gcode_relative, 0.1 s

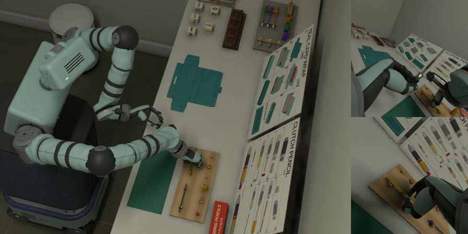R 674 -67 16, 0 0 -100, 100 -1 0, 0, tips 14 29 90, 16 46 92, 5 37 56. L 521 15 120, 88 -41 -26, -42 -91 0, 10, tips 11 -27 105, 17 -50 105, 3 -50 105. Base. Camera 794 -969 1777, -11 52 -84, 97 24 2

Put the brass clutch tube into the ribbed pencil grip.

T1 G91 G1 X-0.1 Y0.4 Z7.2 A0.0 B0.0 C0.0 S0.0
T2 G91 G1 X0.0 Y0.0 Z0.0 A0.0 B0.0 C0.0 S0.0
